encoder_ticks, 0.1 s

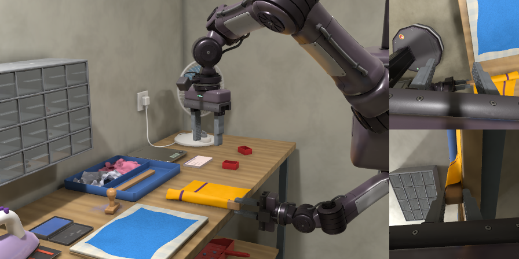R joints -16 10 -47 92 53 14 -80, 459 -76 837, 100 -5 0, 0 0 -100, 27. L joints 142 35 -127 106 -76 38 42, 460 188 1122, -1 0 -100, 94 -35 -1, 59. Torso joints 741. Base. Camera 75 1174 1405, 38 -89 -24, -92 -39 -1
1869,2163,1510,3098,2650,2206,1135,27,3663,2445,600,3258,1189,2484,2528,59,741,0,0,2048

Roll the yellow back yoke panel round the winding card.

1870,2158,1506,3097,2650,2204,1130,21,3663,2445,600,3258,1189,2484,2528,59,741,0,0,2048
